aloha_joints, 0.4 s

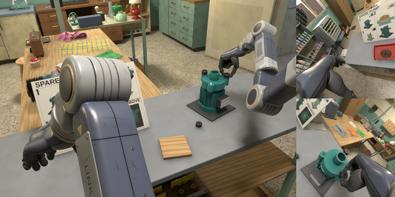R joints 44 38 28 84 15 -99 -55, 383 -578 181, 0 0 -100, 98 -18 0, 10, tips 14 29 124, 15 64 125, 6 44 71, -10 40 62, -21 39 57. L joints 50 66 -55 107 47 -99 35, 513 239 329, 0 0 -100, -100 -3 0, 96, tips 15 12 123, 21 -106 124, 4 -106 125, -13 -107 122, -28 -104 102. Torso joints 661. Base. Camera 224 432 667, 42 -73 -53, -88 -47 -4
[0.867, 1.150, -0.968, 1.869, 0.815, -1.731, 0.606, 1.00, 0.015, 0.012, 0.123, 0.021, -0.106, 0.124, 0.004, -0.106, 0.125, -0.013, -0.107, 0.122, -0.028, -0.104, 0.102, 0.770, 0.659, 0.485, 1.475, 0.260, -1.720, -0.952, 0.11, 0.014, 0.029, 0.124, 0.015, 0.064, 0.125, 0.006, 0.044, 0.071, -0.010, 0.040, 0.062, -0.021, 0.039, 0.057, 0.661, 0.000, 0.000, 0.000]

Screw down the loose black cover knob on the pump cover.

[0.868, 1.149, -0.968, 1.868, 0.815, -1.730, 0.605, 1.00, 0.015, 0.012, 0.123, 0.021, -0.106, 0.124, 0.004, -0.106, 0.125, -0.013, -0.107, 0.122, -0.028, -0.104, 0.102, 0.486, 0.528, 0.502, 1.678, -0.283, -1.483, -0.012, 0.00, 0.017, 0.046, 0.119, 0.018, 0.048, 0.120, 0.006, 0.044, 0.067, -0.010, 0.041, 0.058, -0.021, 0.039, 0.053, 0.661, 0.000, 0.000, -0.001]
